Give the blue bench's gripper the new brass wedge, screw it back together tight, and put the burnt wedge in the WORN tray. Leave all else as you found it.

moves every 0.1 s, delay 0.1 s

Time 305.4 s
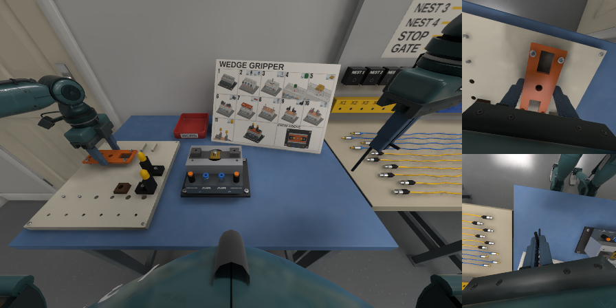C543 R568546305499600502406500465004e626521265 L400589343499600500501500600059e376523273 E500543

L506477499e501491498
L518465497501500500500e503485499
L531459494e505484501
L543461493501500500500e509481505
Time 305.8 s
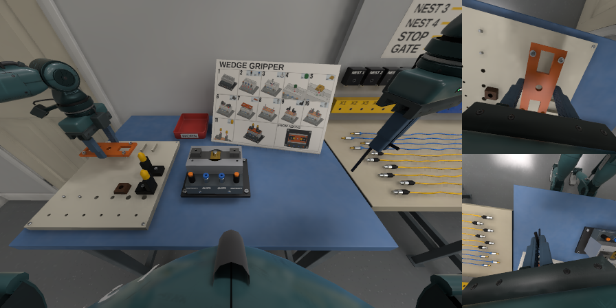C543 R568546305499600502406500465004e626521265 L407576342499600501501499600059e377518273 E500543

L550468492
L555475491501500500500
L557480490
L559484490501500499500e522481517
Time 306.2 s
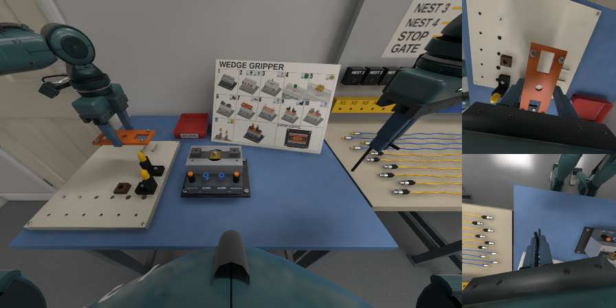C543 R568546305499600502406500465004e626521266 L430564338499600503501497600059e384511278 E500543

L559488490e525480518
L560490490501501500500e529481520
L561493490502501500500e532483521
L561496490e536485521
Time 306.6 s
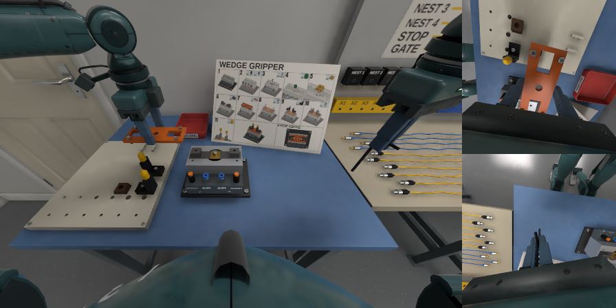C543 R568546305499600502406500465004e626521265 L457560333499600505501495600059e396502287 E500543

L560498490501500499500e539486520
L557502491501500499500e540489519
L553505491502500500500e539492517
L541509493e532497513
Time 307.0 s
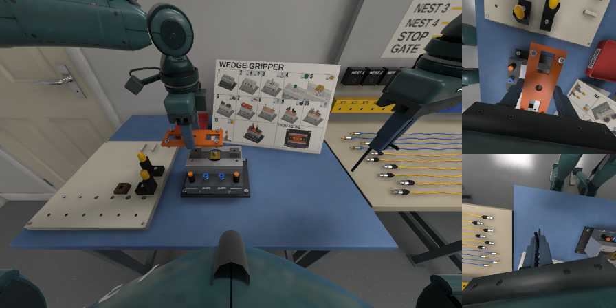C543 R568546305499600502406500465004e626521265 L481561329499600507501493600059e414497295 E500543

L527510496e521501509
L513510498e510503506
L504509500e503502503
L500508501
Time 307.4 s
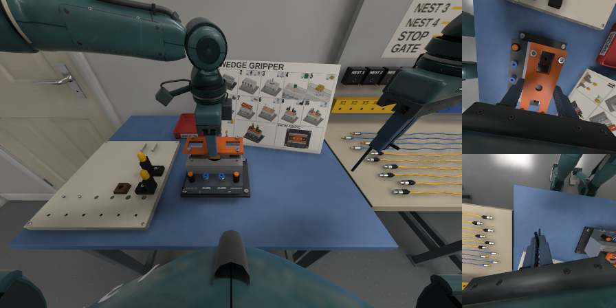C543 R568546305499600502407500465004e626521265 L489565328499600507501493600059e420498298 E500543

L499506500
L499503500
L500501500
L500500500
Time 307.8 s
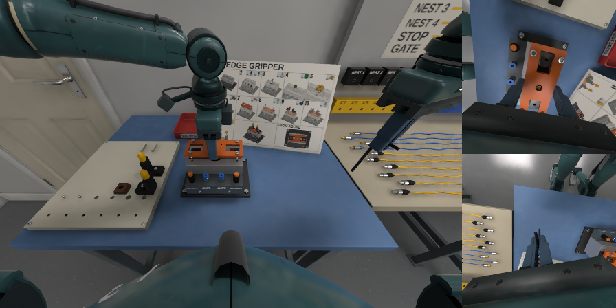C543 R568546305499600502406500465004e626521265 L489567328499600507501493600059e420499298 E500543

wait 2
L500502500
L500504500
L500504501
L500502502
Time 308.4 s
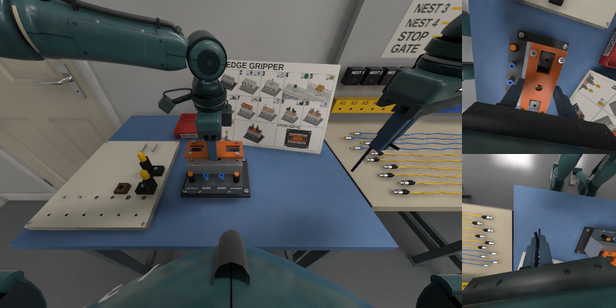C543 R568546305499600502406500465004e626521265 L489568328499600507501493600059e420499299 E500543

L500501502
L499501502
L500502501498500500500
L500501500496500499500
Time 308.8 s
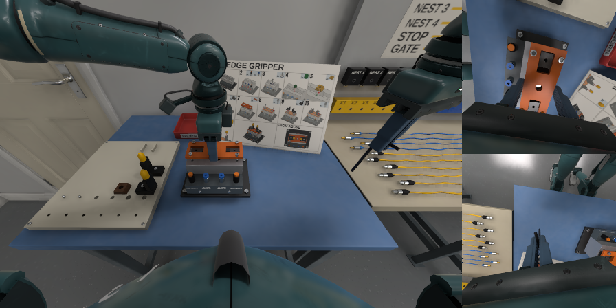C543 R568546305499600502406500465004e626521265 L489569329499600507501493600059e420500299 E500543

L500501499495500500500
L500501499496500500500
hold
hold
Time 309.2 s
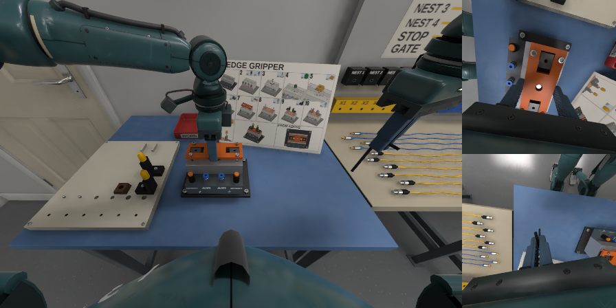C543 R568546305499600502406500465004e626521265 L489570328499600500501500600059e420502300 E500543

hold
L500505500
L500509500
L500507500
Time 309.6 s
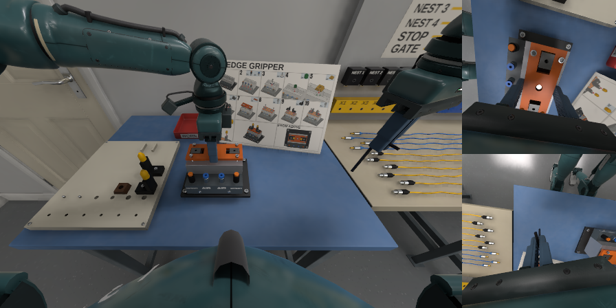C543 R568546305499600502406500465004e626521265 L489572328500600501501499600059e420503301 E500543

hold
hold
L500501500500500500510
hold
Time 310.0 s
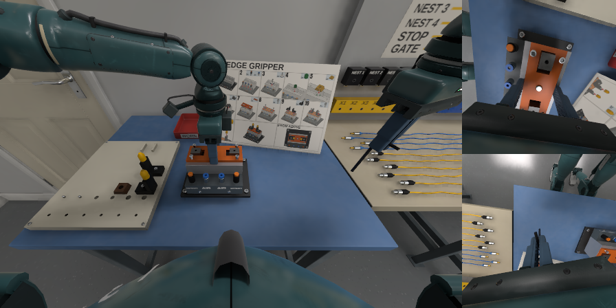C543 R568546305499600502406500465004e626521265 L489572328499600501502499600059e420503301 E500543

hold
hold
R498500500 L500498500
R490500502500499500500 L500490500
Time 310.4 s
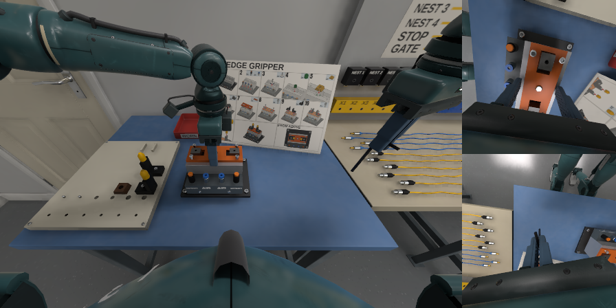C543 R568546305499600502406500465004e626521266 L489572328499600501502499600069e420503301 E500543

R480499505500497500500 L499482500e500491495
R466498509500496500500 L494482503e496492494
R455498512500496500500 L487485507e491496494
R447498514500496500500e466481537 L470489515e480501492
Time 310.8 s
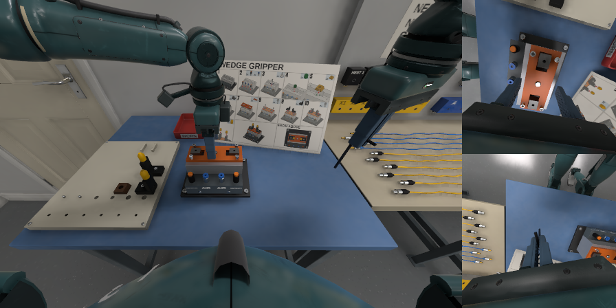C543 R555546308500600502408501460004e618516277 L486565330499600501501499600069e418500299 E500543

R442497515500496501500e460480538 L455491522e471505490
R442497514500496501500e457483535 L446495526e468509490
R445498514500496501500e456487531 L443499528e470511490
R451499513501496501500e458490525 L443502529e474512490
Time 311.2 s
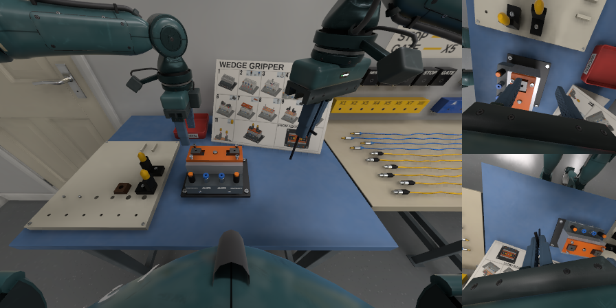C543 R530545315499600501411500454004e600509292 L465563341500600500502500600069e405504294 E500543

R455499511501496500500e461492520 L443503529e478511492
R461499510501496500500e465494516 L442504529e482512493
R466500509500496501500e470496513 L442504529e486511495
R472501508500496501500 L443504528e490511498
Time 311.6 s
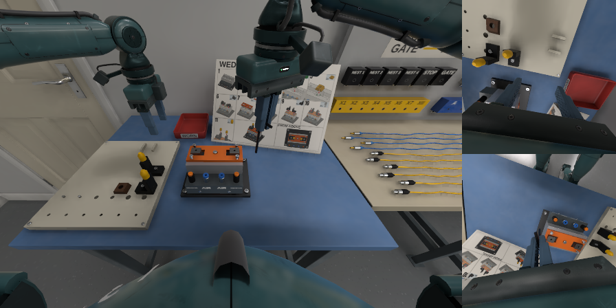C543 R513544319499600502414500449004e584506300 L439564353500600500502500600069e397509291 E500543

R478502506500496500500 L444504528e494511501
R485505504500496500500 L447504526e499510504
R492506503500496500500 L453503524e502509505
R497505501 L466501518e504507507
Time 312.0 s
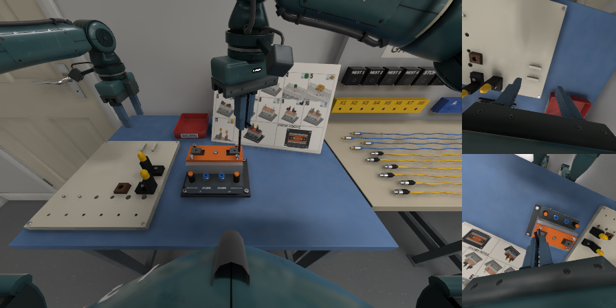C543 R506546321499600502417500444004e577506302 L416566365500600500501500600069e396513292 E500543

L479500512e505504506
L490499506
hold
hold
